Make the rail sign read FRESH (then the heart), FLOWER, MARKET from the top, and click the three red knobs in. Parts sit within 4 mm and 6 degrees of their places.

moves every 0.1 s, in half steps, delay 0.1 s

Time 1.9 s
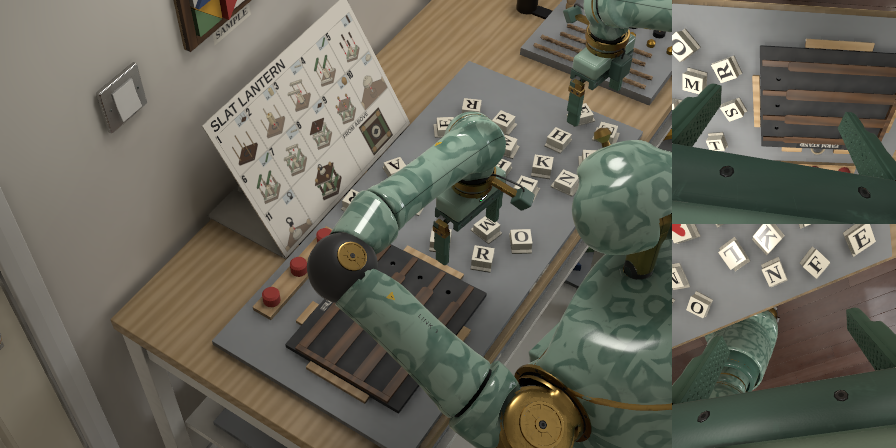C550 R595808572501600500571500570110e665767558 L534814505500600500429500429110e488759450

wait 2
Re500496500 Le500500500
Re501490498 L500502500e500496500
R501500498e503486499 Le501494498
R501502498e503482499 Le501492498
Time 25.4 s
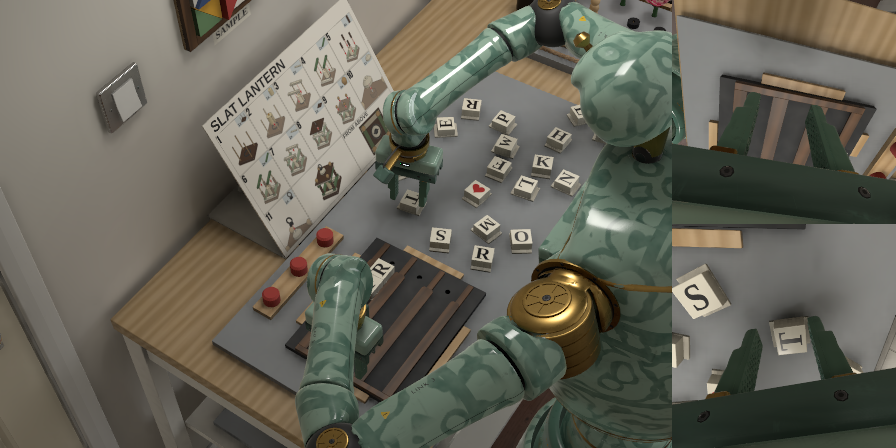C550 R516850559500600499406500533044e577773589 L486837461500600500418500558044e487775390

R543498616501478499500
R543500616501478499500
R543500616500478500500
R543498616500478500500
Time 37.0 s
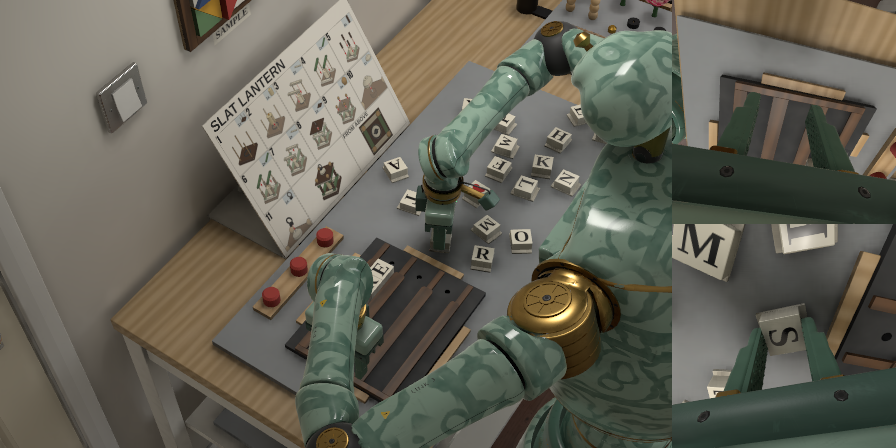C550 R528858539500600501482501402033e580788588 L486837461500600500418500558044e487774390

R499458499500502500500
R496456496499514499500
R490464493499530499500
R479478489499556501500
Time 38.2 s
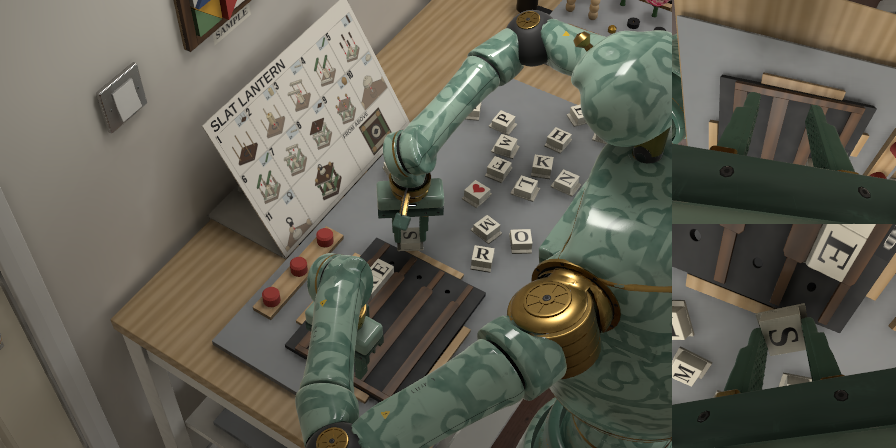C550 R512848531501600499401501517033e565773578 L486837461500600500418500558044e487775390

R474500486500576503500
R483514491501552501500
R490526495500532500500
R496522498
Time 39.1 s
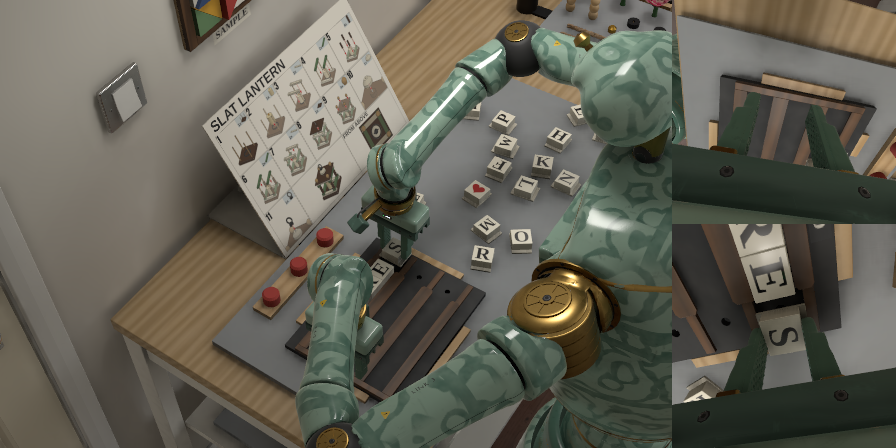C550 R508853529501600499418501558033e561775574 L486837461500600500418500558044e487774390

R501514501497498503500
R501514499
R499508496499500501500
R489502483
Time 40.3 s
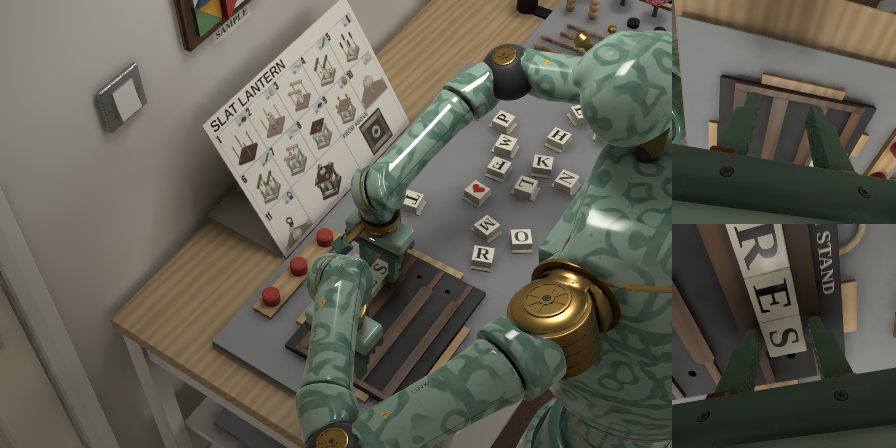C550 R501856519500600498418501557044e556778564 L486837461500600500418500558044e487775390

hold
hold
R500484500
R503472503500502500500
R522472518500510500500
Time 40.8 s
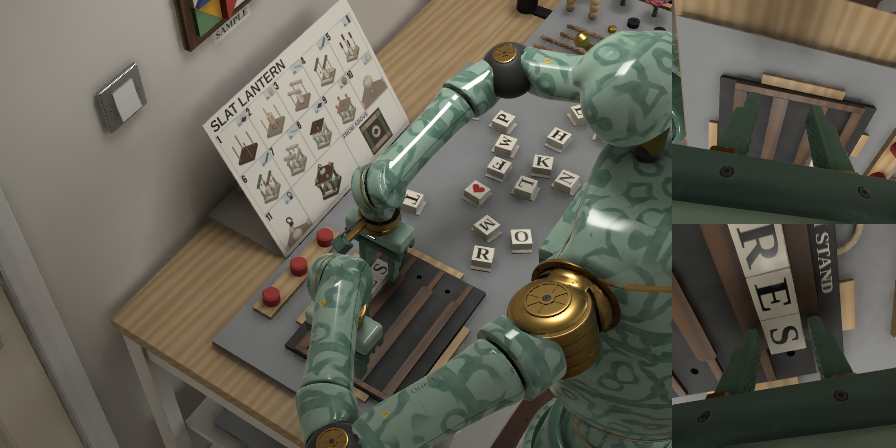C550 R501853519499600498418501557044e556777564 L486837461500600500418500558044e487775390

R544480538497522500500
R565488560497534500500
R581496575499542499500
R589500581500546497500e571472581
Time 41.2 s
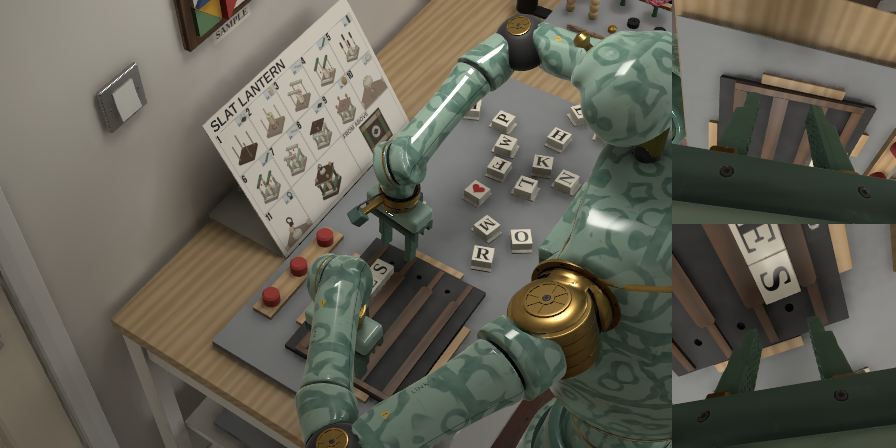C550 R514850531499600497434501575044e566771580 L486837461500600500418500558044e487774390

R592500581500546497500e577472576
R592500581499546499500
R592500581499546499500
R591500582500546497500
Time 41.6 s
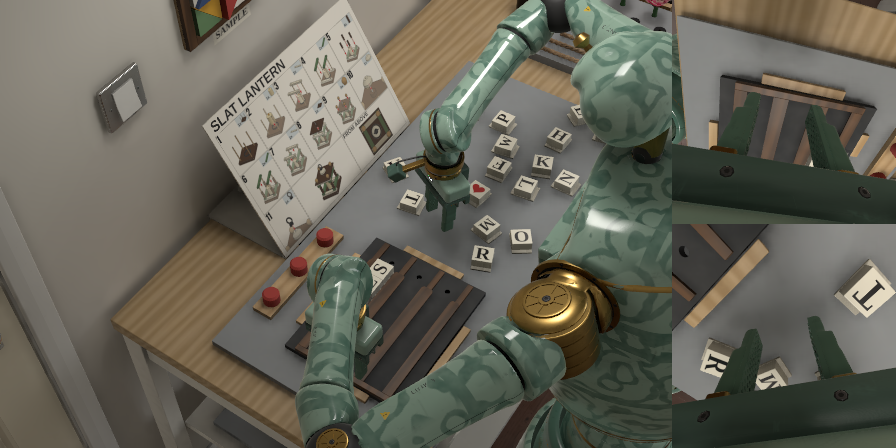C550 R530850546498600497459502591044e579767592 L486837461500600500418500558044e487775389

R591502579500548497500
R592502581500548497500
R591500582500546497500
R591500582500546497500
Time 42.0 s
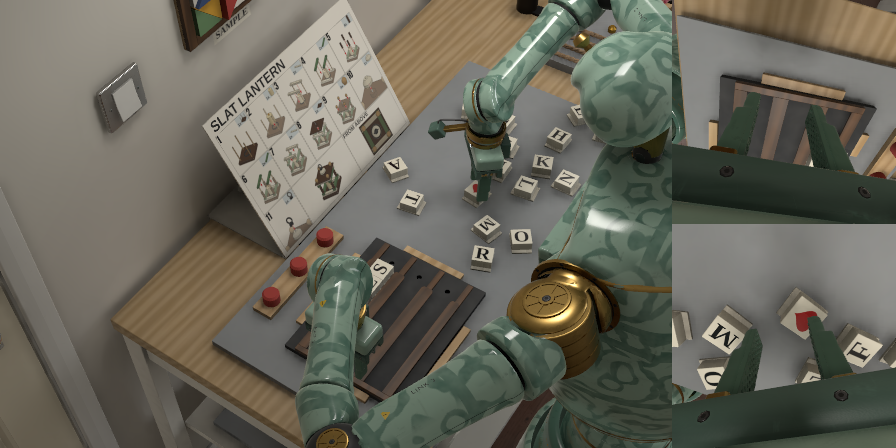C550 R549850564498600498493502600044e602765603 L486837461500600500418500558044e487775389

R592502581500546497500
R591502579500546497500
R592500581501546499500
R592500581501546499500
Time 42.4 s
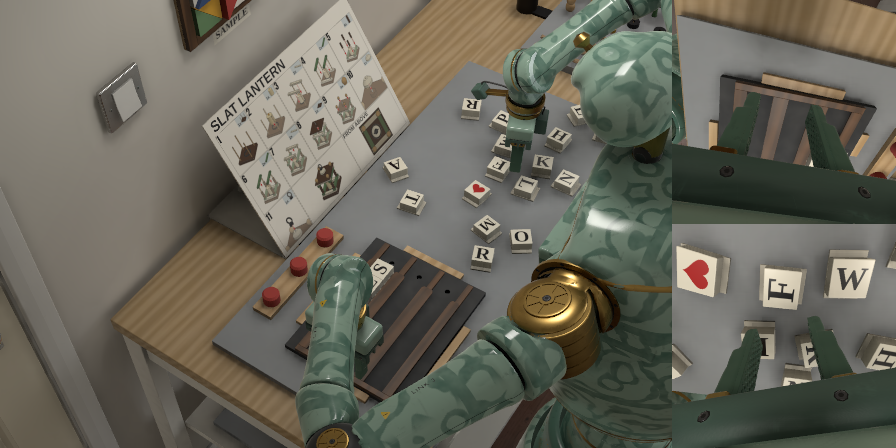C550 R569850582499600498527502596044e629765606 L486837461500600500418500558044e487775389

R590502578500546497500
R577510567500540497500
R561516556501530499500
R539514535501520499500
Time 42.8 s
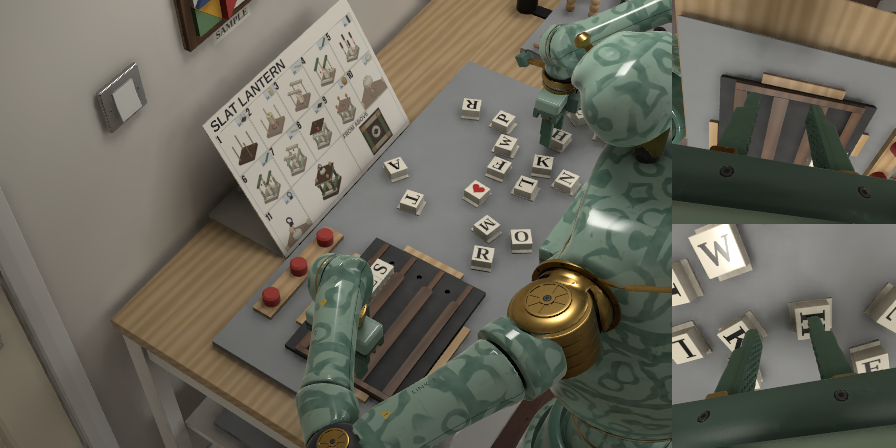C550 R586851598499600499555502583044e652767600 L486837461500600500418500558044e487775389

R522508518501512499500
hold
hold
R500500500
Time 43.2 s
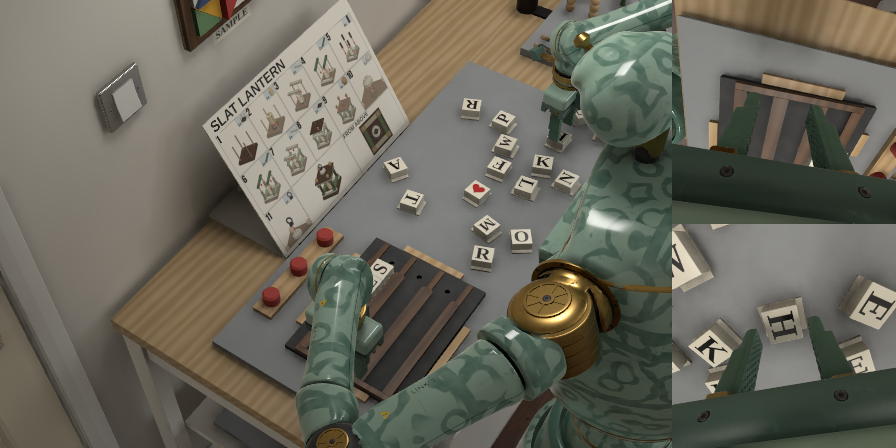C550 R590852601499600500562501579044e657768598 L486837461500600500418500558044e487775390

hold
R500502500
R500514500
R500524500500498497500
R501522501
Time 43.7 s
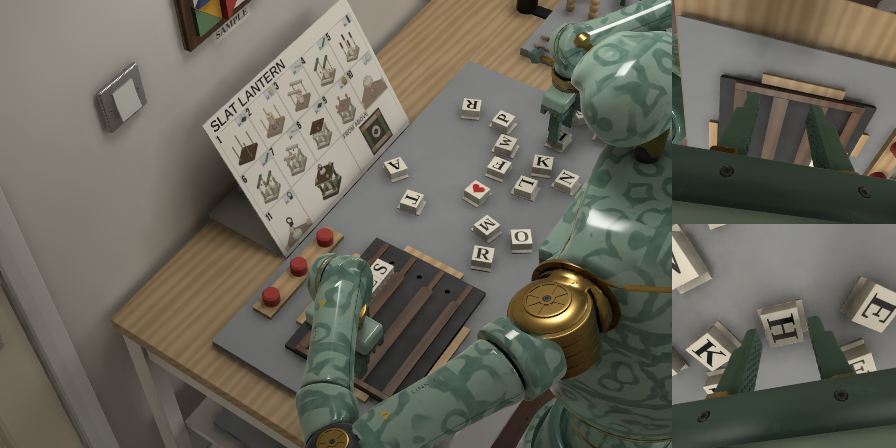C550 R590856601500600500561500579044e655768599 L486837461500600500418500558044e487775390

R501516499
hold
R500500500501500501500
hold
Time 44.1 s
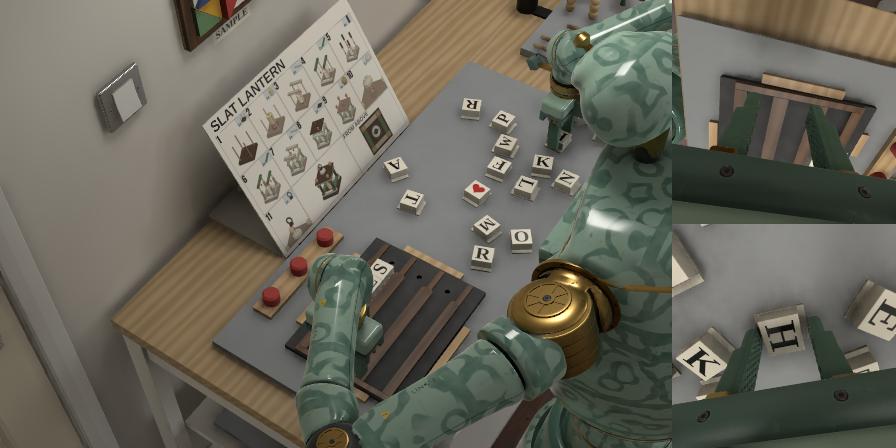C550 R590858601501600500561500579044e654768600 L486837461500600500418500558044e487775390

R500500500500500500460
R500500500500500500460
R500500500500500500467
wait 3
R501480499
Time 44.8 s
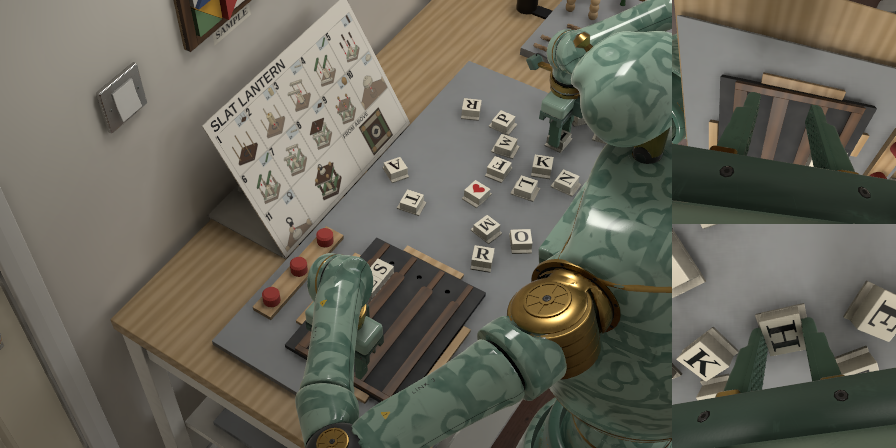C550 R590858601500600500561500579033e654768600 L486837461500600500418500558044e487775390

R500460497500498500500
R489456488500492500500
R474464475500484500500
R448478456500472500500
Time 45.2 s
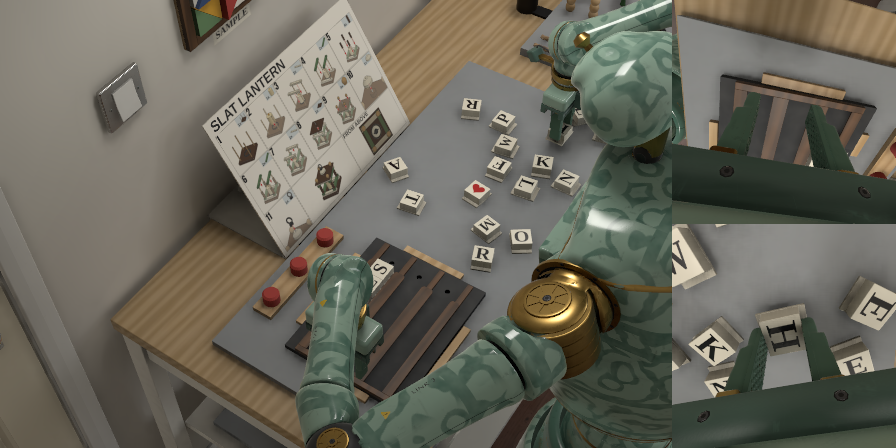C550 R589851600500600500559500581033e656768599 L486837461500600500418500558044e487775390

R428490438499462499500
R415496427499454499500
R410498422500450500500
R408498419499448501500e375494513
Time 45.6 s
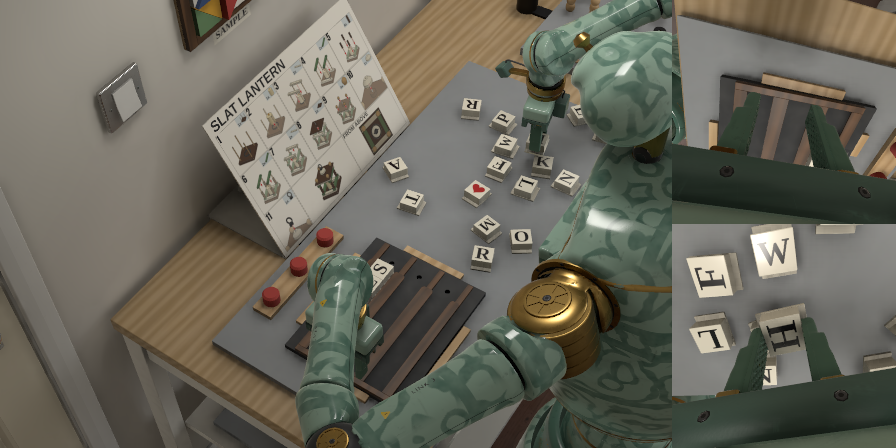C550 R572848586501600500530500595033e634766605 L486837461500600500418500558044e487775390

R408498419499446501500e374494503
R408498419499448501500e374498492
R406498418499448501500
R408498419499448501500
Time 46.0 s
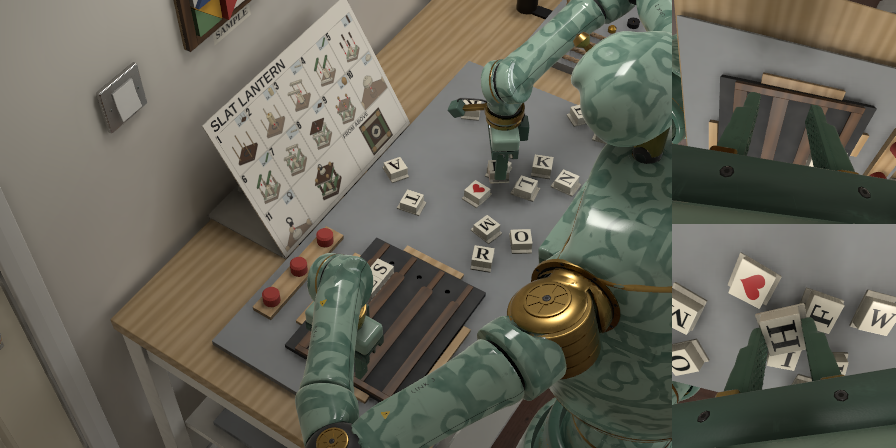C550 R555848570501600499496501600033e613766605 L486837461500600500418500558044e487775390

R406498421500448503500
R405500419500448503500
R405500419499448501500
R406498421499448501500
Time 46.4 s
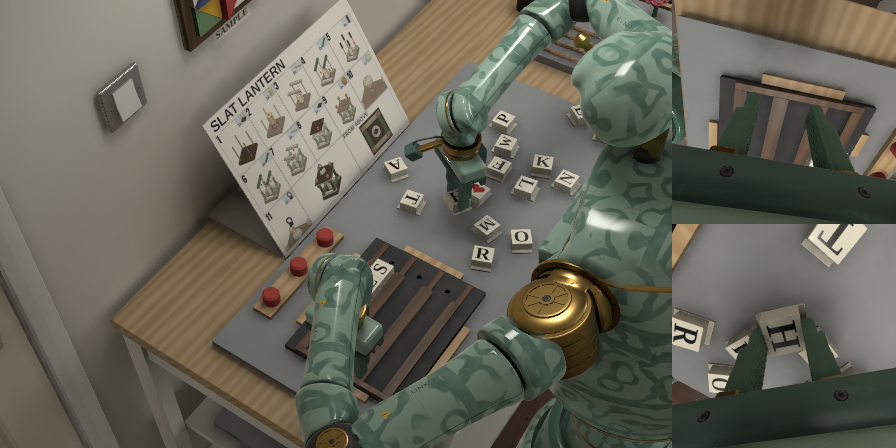C550 R534848552501600499458501591033e587768596 L486837461500600500418500558044e487775390

R409498421500448503500
R417498429500454503500
R431500441500462503500
R452514460500472503500
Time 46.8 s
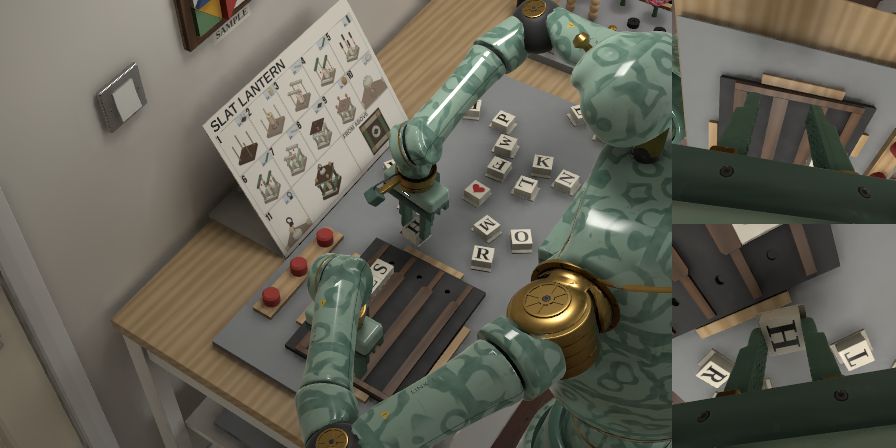C550 R513848533501600499425502566033e565772578 L486837461500600500418500558044e487775390

R471526478500484503500
R487524493
R497514500499498501500
hold
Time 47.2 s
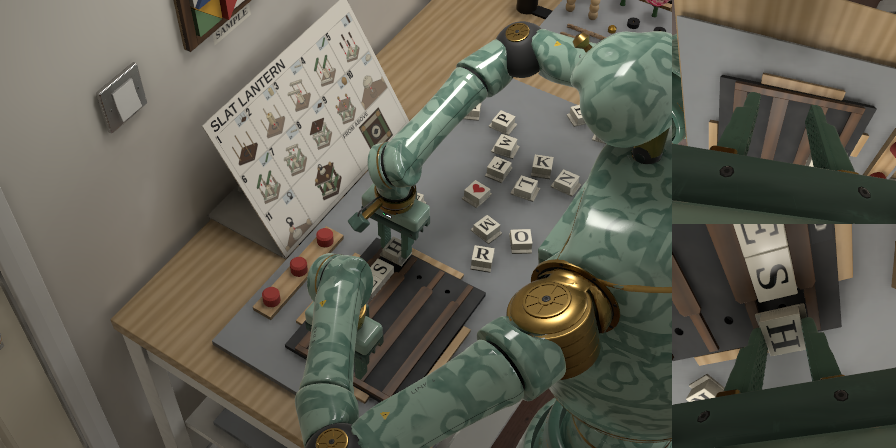C550 R508853528500600498418501557033e562777574 L486837461500600500418500558044e487775390

R500500503
hold
hold
R503506500
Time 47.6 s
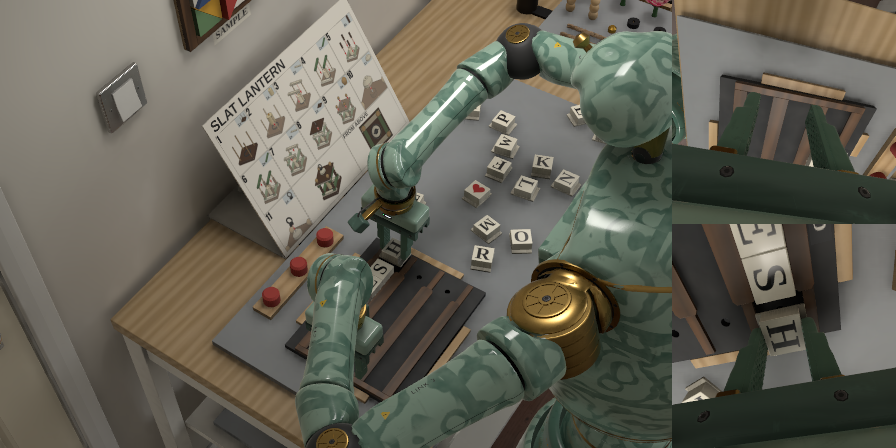C550 R508853529500600498418501557033e562777574 L486837461500600500418500558044e487775390

R503512500
R500512500499500501500
R497508497
R489502486
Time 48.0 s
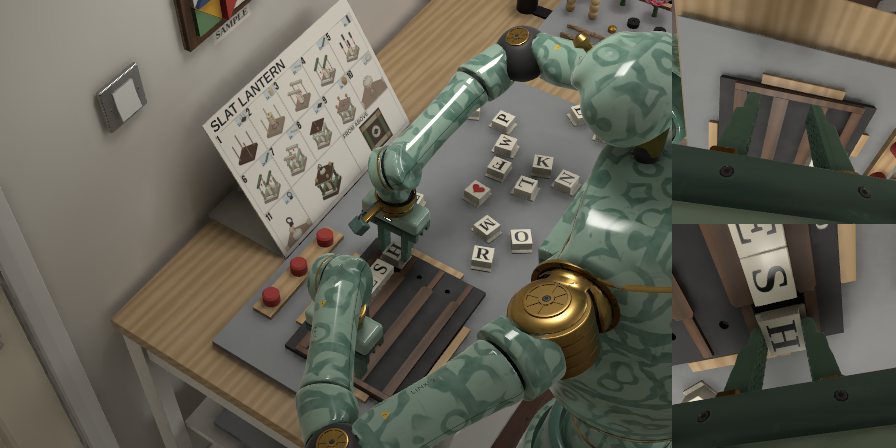C550 R508855529500600497418501557033e562778574 L486837461500600500418500558044e487775390

R481500471
R473500460
R470498457
R478498468
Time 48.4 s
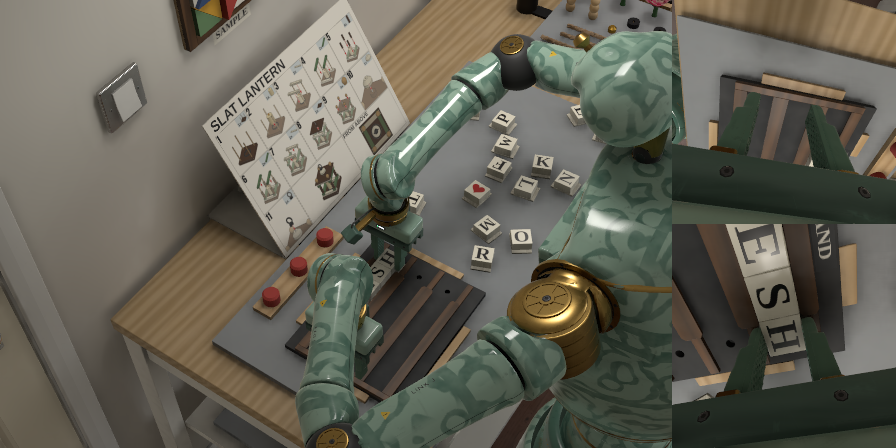C550 R503856522500600497418502557033e557779566 L486837461500600500418500558044e487775390

R488498484501500501511
hold
R499500499
hold
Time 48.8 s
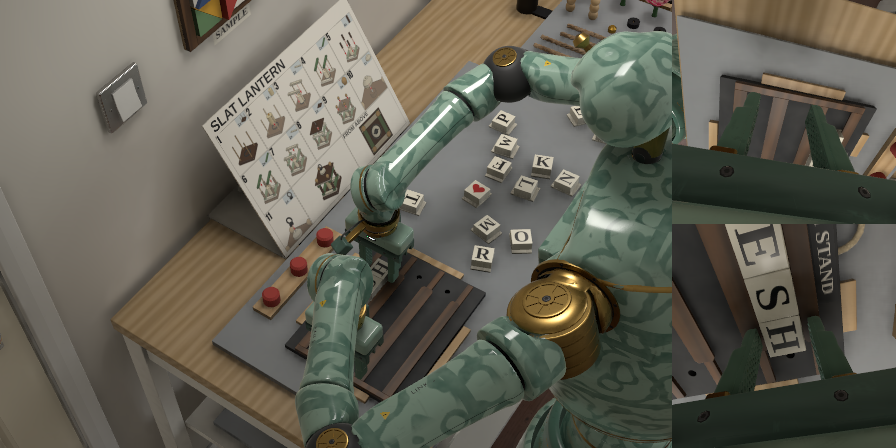C550 R501855519500600498418501557044e556780564 L486837461500600500418500558044e487775390

hold
hold
R503484500
R506470503500504500500
R519470518500520500500
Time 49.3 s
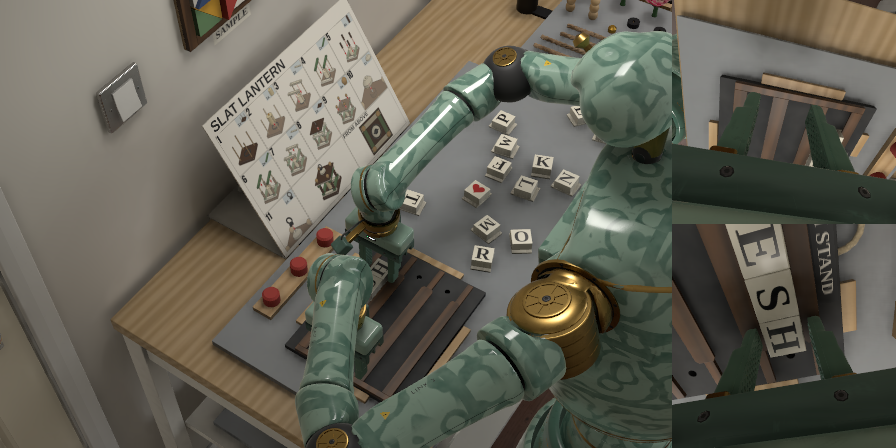C550 R501853519500600498418501557044e556778565 L486837461500600500418500558044e487775390

R538478538499540501500
R559490560497562500500
R575496577499578499500
R581498583499584499500
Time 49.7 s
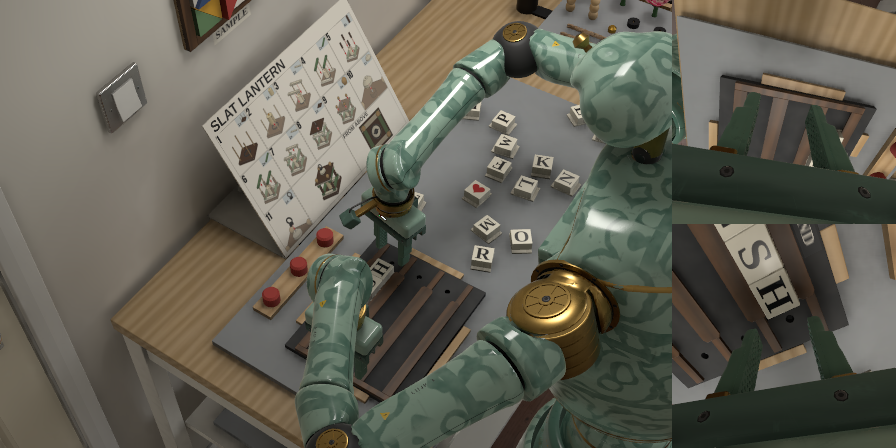C550 R510850529499600497444501583044e565772579 L486837461500600500418500558044e487775390

R582500582499586499500
R584502583500586497500
R584500583500586497500
R584500583500586497500e585472552
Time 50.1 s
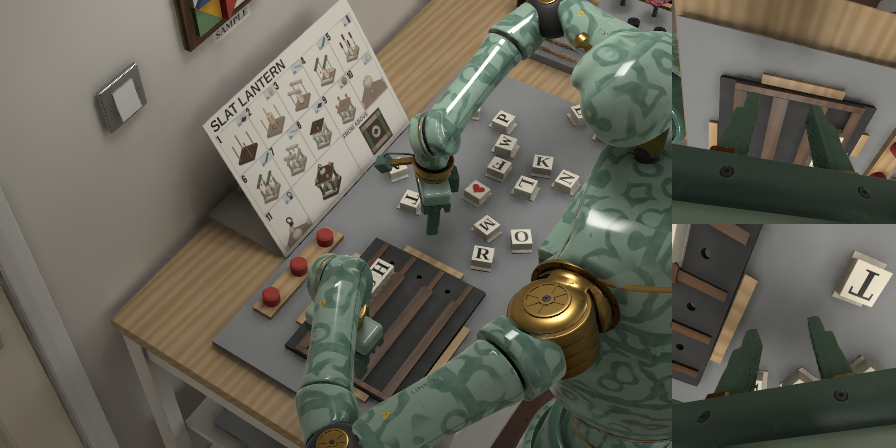C550 R526850545498600498496502600044e578767591 L486837461500600500418500558044e487775389

R581502580500584497500
R570508569500572497500
R556514554501558499500
R536514535501538499500
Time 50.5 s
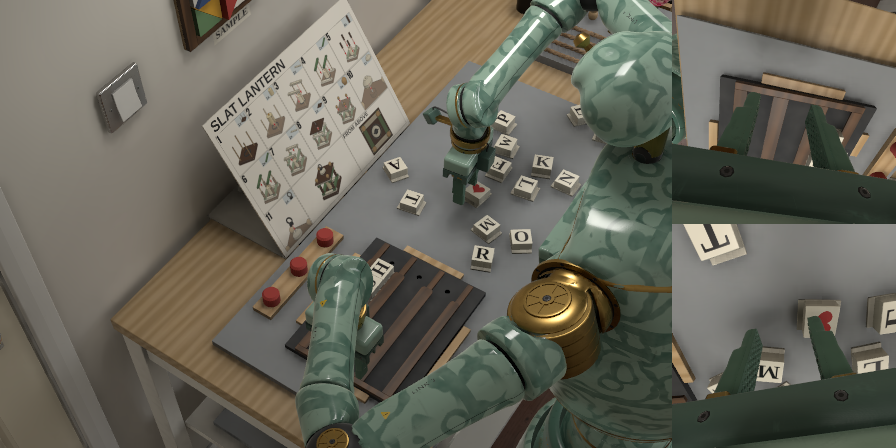C550 R542850562499600499554501584044e596763601 L486837461500600500418500558044e487775389

R521510519501520499500
hold
R503500503500502500500
hold
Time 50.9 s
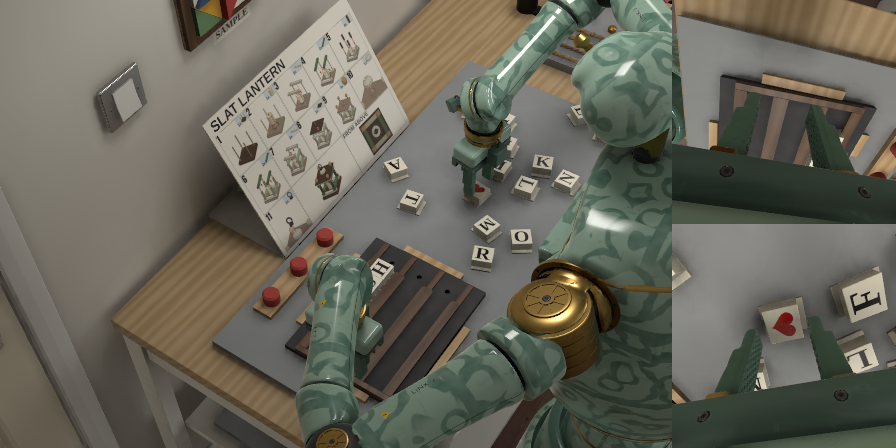C550 R547853567500600500569500572044e602764603 L486837461500600500418500558044e487775390

R500500500
hold
hold
R501514499499498499500
R501528499500496497500
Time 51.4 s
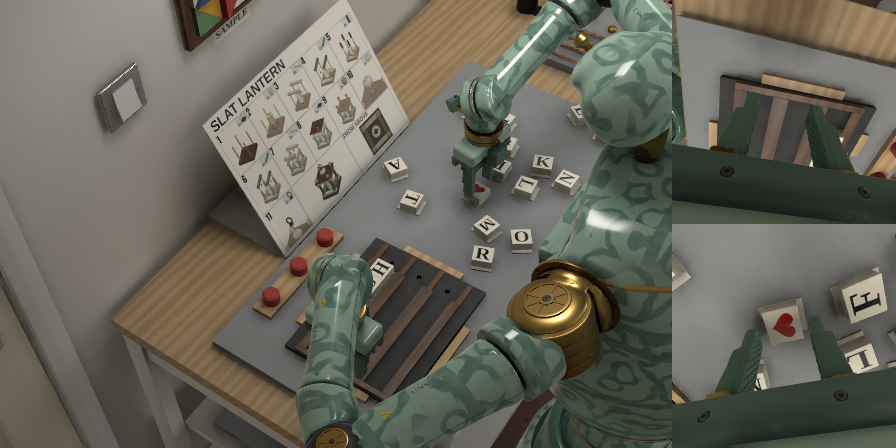C550 R547853567500600500569500572044e602764603 L486837461500600500418500558044e487775390

R501526499
R501516499
hold
hold
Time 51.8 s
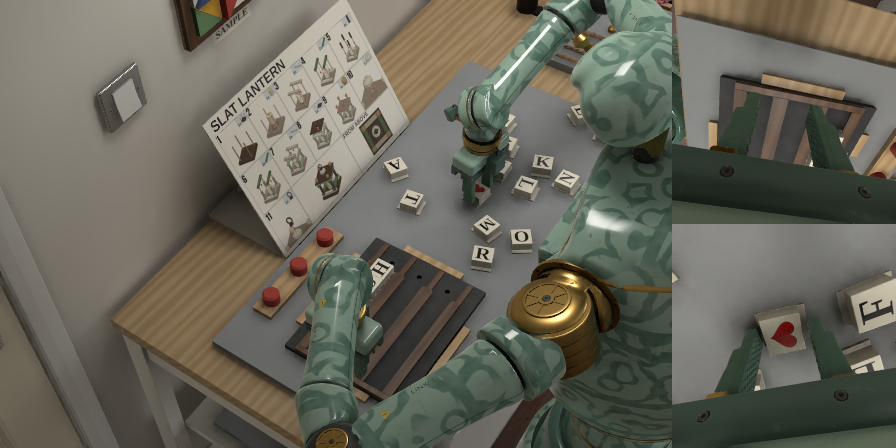C550 R547858567501600500568499573044e600767602 L486837461500600500418500558044e487775390

R500500500501500501460
R500500500500500500460
R500498500500500500467
R500498500
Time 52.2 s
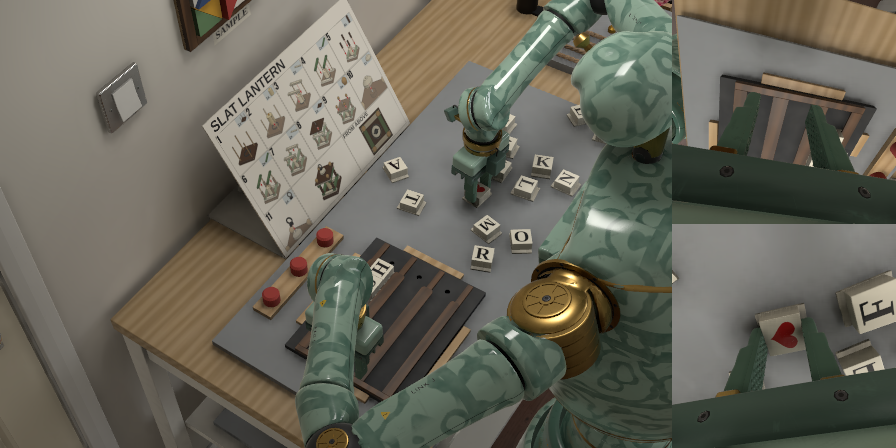C550 R547858567501600500568499573033e600767602 L486837461500600500418500558044e487775390

hold
hold
R501480499
R500460497500498500500
R490456490500488500500
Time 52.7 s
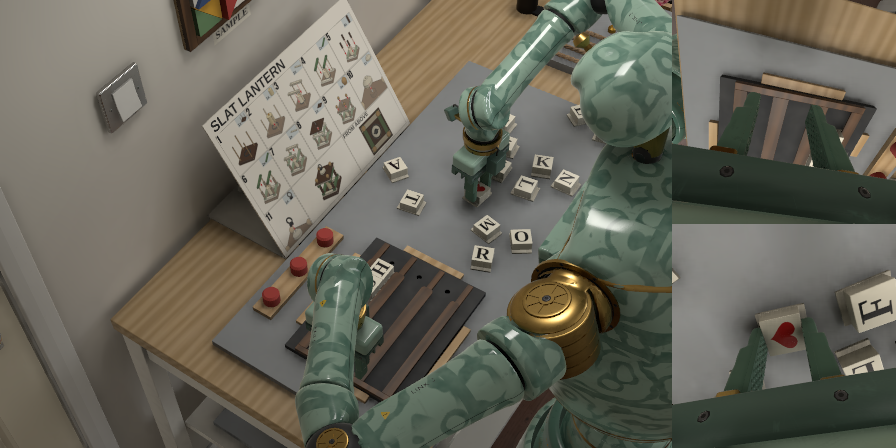C550 R547855567500600500568500574033e601765602 L486837461500600500418500558044e487775390

R479464478499474499500
R460478463499454499500
R445490450500434500500
R437496439500422500500
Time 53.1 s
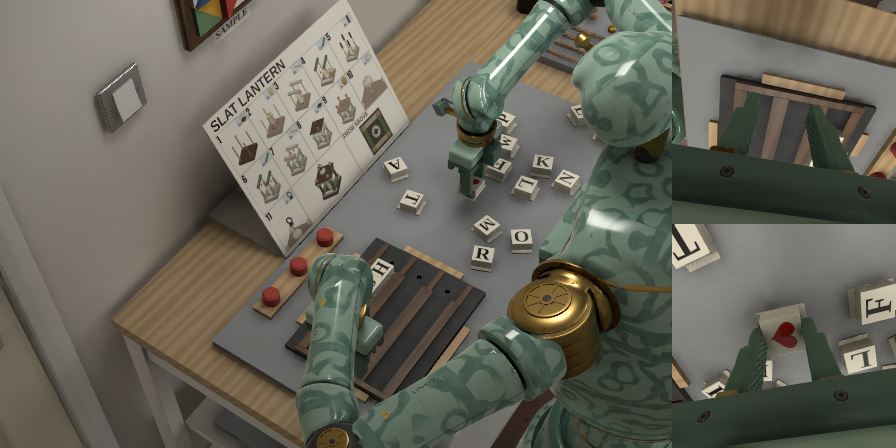C550 R543849562501600500552500586033e596762601 L486837461500600500418500558044e487775390

R433498434500416500500
R430498434500412500500
R430498434500412500500
R429498433499412501500
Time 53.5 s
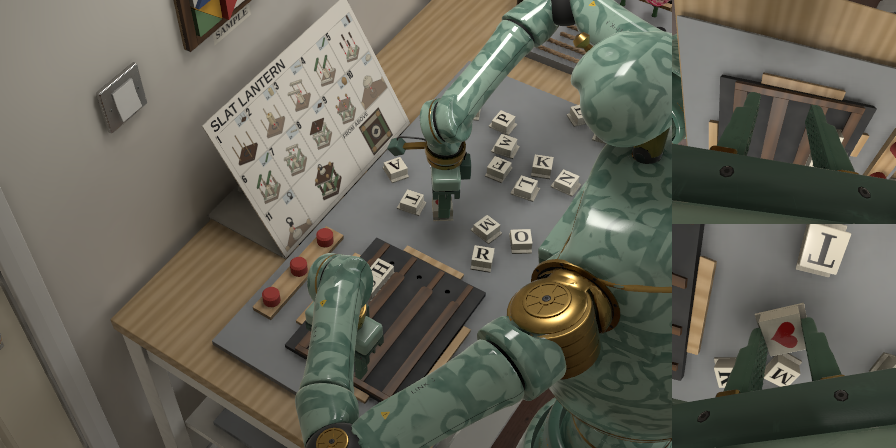C550 R528849548501600500491500600033e580766592 L486837461500600500418500558044e487775390

R430500434499414501500
R440500442499424501500
R449502452499436501500
R464514468500454503500
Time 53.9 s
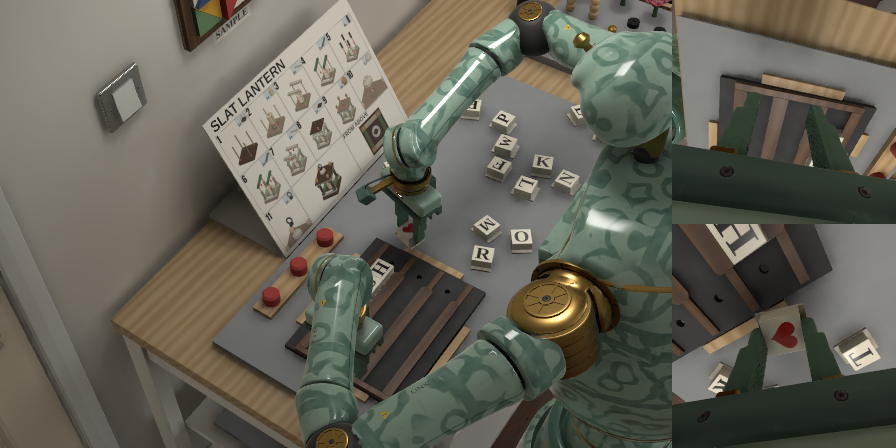C550 R513849534501600499434502575033e566771580 L486837461500600500418500558044e487775390

R479524481501474501500
R490520493501488501500
R497512500
hold
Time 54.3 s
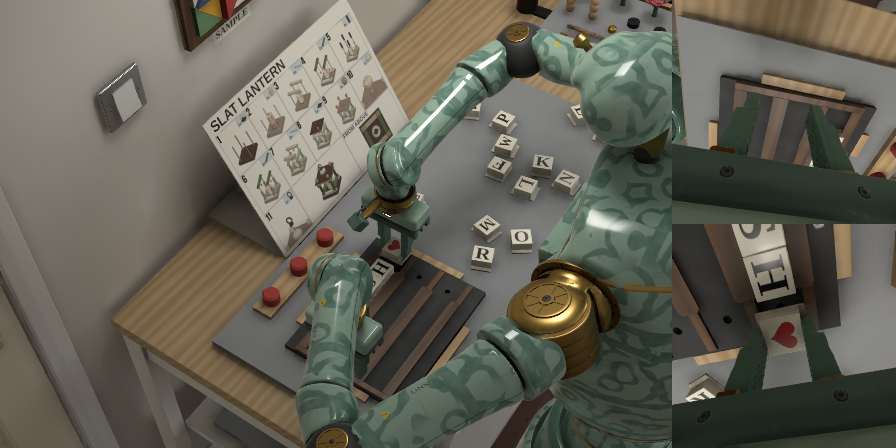C550 R508852529501600499418501557033e562776574 L486837461500600500418500558044e487775390

hold
R501500499
hold
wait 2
R503506500497500500500
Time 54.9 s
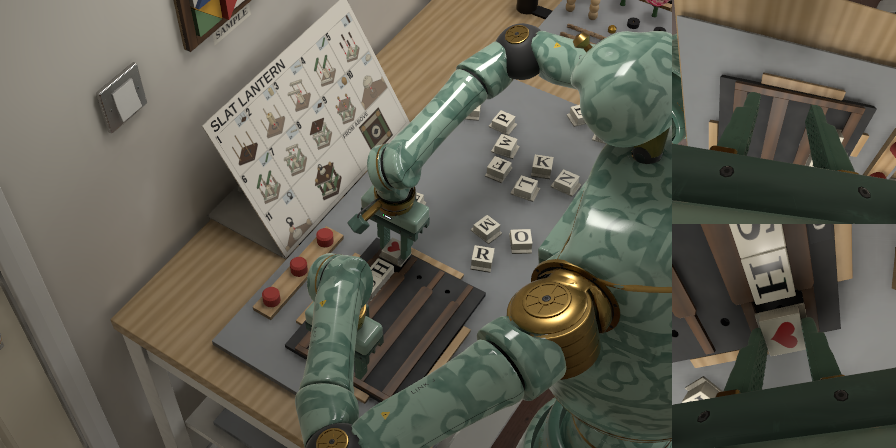C550 R508853529500600499418501557033e562777574 L486837461500600500418500558044e487775390

R503512500496500501500
R501512501
R497508497
R491504484
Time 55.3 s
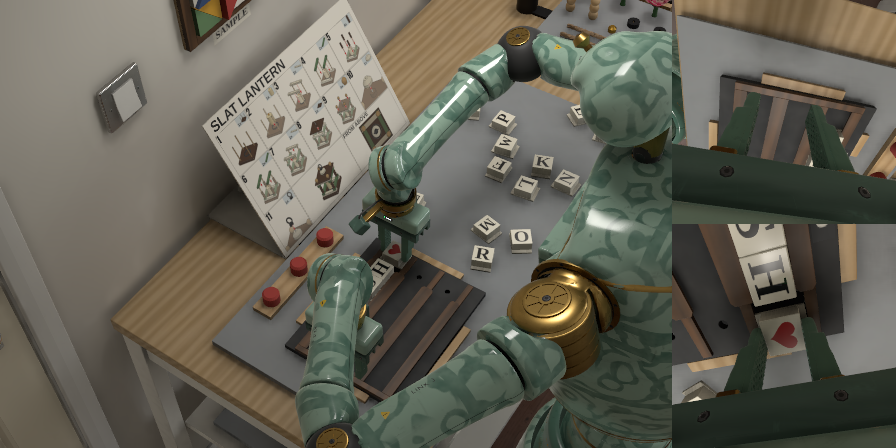C550 R508855529500600497418502557033e563778575 L486837461500600500418500558044e487775390

R481500471
R473500460
R469498455
R478498468
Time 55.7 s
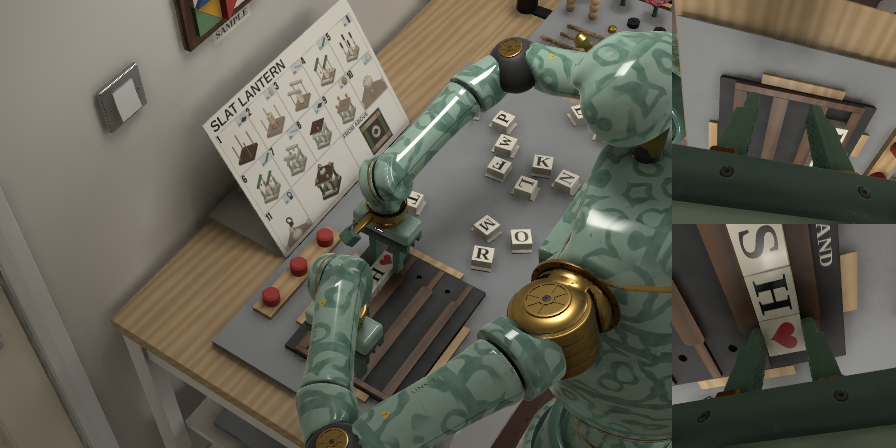C550 R502856521500600497418502557033e557780566 L486837461500600500418500558044e487775390

R491498484
hold
R500500500499500501511
hold
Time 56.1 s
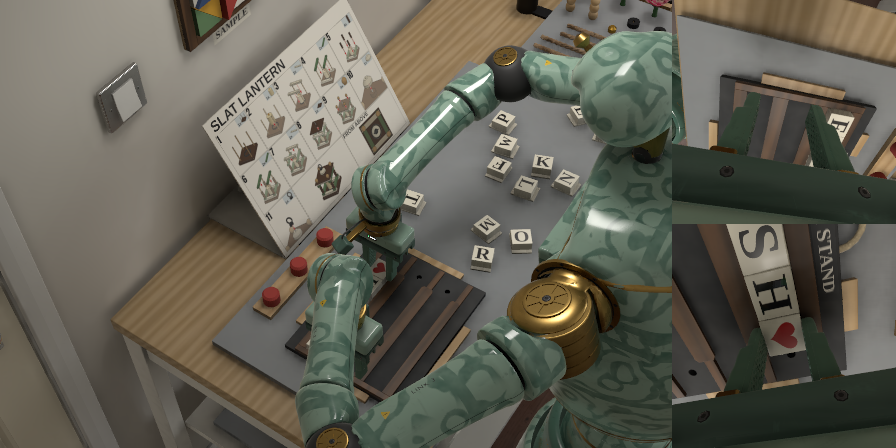C550 R501856519500600497418502557033e556780564 L486837461500600500418500558044e487775390

hold
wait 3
R500484500
R504470502500498500500
R522470520500484500500
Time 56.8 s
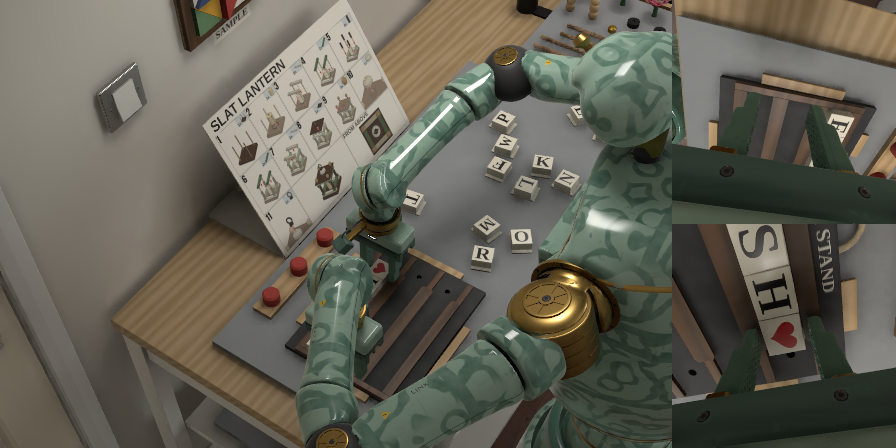C550 R501853519500600497418502557044e557778566 L486837461500600500418500558044e487775390

R541478544500468500500
R563488567501452499500
R578496583501438499500e569494586
R586500589501432499500
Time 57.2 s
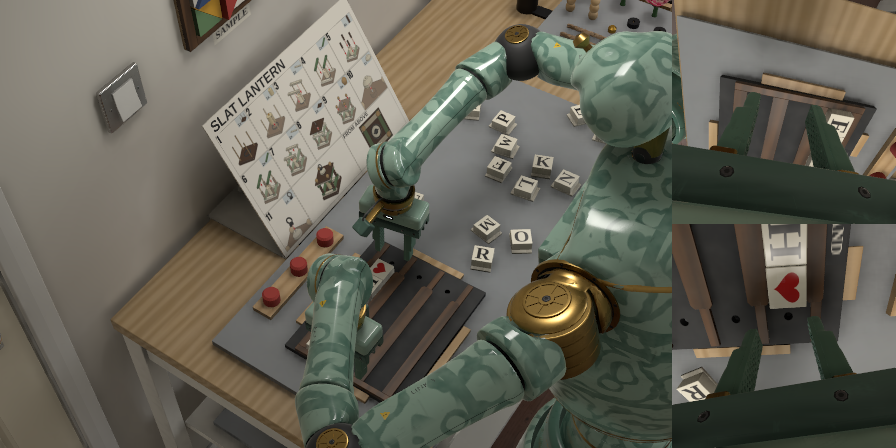C550 R511850530500600497405501532044e567776581 L486837461500600500418500558044e487775390

R589500592501432499500
R588500593501432499500
R586500592501432499500
R588502590501432499500
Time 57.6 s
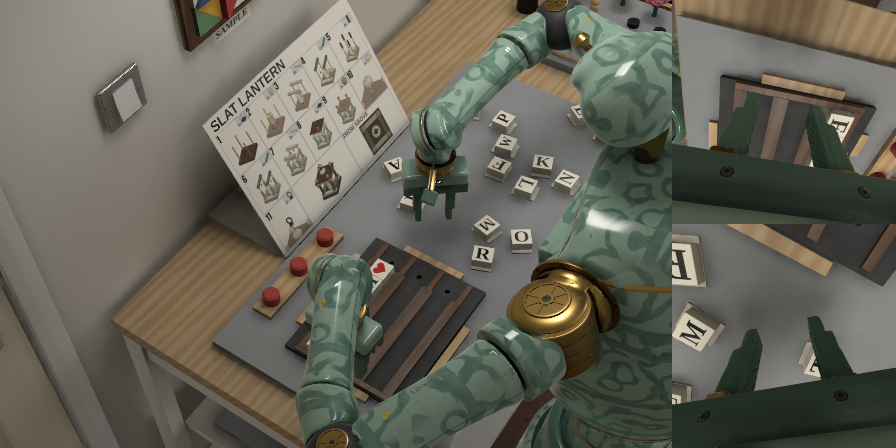C550 R527849548500600498401499488044e583777594 L486837461500600500418500558044e487775389

R588500590501432499500
R588500590503432497500
R585502590503434497500
R573510577501444499500
